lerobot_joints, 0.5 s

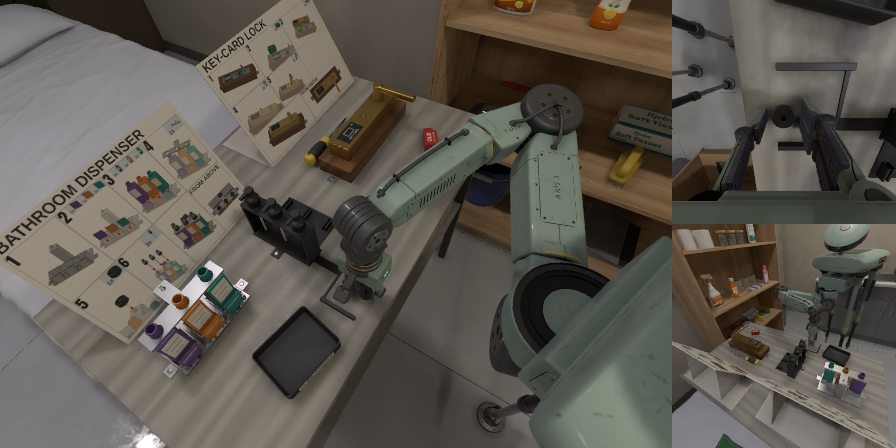R joints 56 101 -80 144 105 -87 160, 495 88 803, 0 0 -100, 94 33 0, 43. Torso joints 566. Base. Camera 258 271 1509, 48 -28 -83, -61 -79 -9
{"j1.pos": 55.5, "j2.pos": 100.9, "j3.pos": -79.8, "j4.pos": 143.8, "j5.pos": 104.6, "j6.pos": -87.3, "j7.pos": 159.8, "grip.pos": 35, "t1.pos": 565.7, "forward.pos": 0.0, "left.pos": 0.0, "turn_left.pos": 0.0}

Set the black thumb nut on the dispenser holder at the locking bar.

{"j1.pos": 55.5, "j2.pos": 100.7, "j3.pos": -80.1, "j4.pos": 143.9, "j5.pos": 104.3, "j6.pos": -87.2, "j7.pos": 159.8, "grip.pos": 17, "t1.pos": 565.7, "forward.pos": 0.0, "left.pos": -0.2, "turn_left.pos": 0.0}
